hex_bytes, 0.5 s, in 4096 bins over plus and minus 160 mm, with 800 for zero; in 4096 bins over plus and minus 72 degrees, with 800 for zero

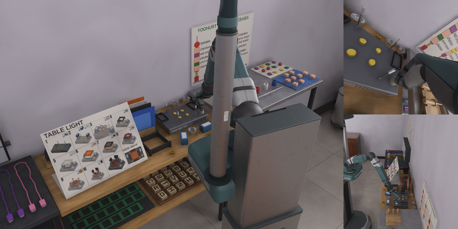R 140 957 1544, 7 100 4, -24 -3 97, 0, tips 12 40 124, 18 46 124, 7 45 63. Base. Camera 1033, -2 54 84, 100 3 0

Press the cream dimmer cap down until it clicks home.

7CB80B5C1800800800FE77F87EF8117F881C81D8008008008078007FC
